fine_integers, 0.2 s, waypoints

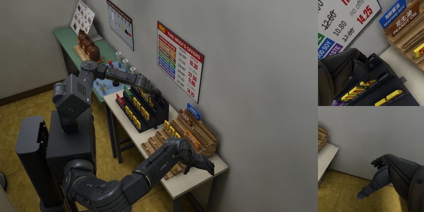R 528 -226 406, 0 0 -100, 100 0 0, 81, tips 13 -10 103, 18 89 104, 3 90 105, -11 90 102, -24 88 86. L 483 445 193, -1 1 -100, -94 -34 1, 10, tips 13 -23 104, 12 -55 105, 6 -37 62, -8 -34 55, -17 -33 50. Base. Camera 251 -849 1344, 14 73 -67, 98 -19 0
52778,-22601,40585,-22209,-22219,11,8060,1254,-1035,10329,1775,8898,10428,331,8962,10528,-1054,8990,10218,-2367,8784,8576,48254,44533,19288,25740,-18007,-217,1007,1251,-2335,10448,1248,-5521,10545,565,-3681,6182,-801,-3395,5517,-1749,-3285,5007,0,0,0

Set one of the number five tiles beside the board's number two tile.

52781,-22613,40580,-22196,-22208,-4,8060,1252,-1034,10329,1776,8898,10428,330,8961,10529,-1056,8989,10218,-2368,8783,8577,50381,37907,19202,25756,-18019,-89,972,1259,-2321,10450,1240,-5533,10544,562,-3680,6190,-802,-3394,5516,-1730,-3286,5022,-10,6,2
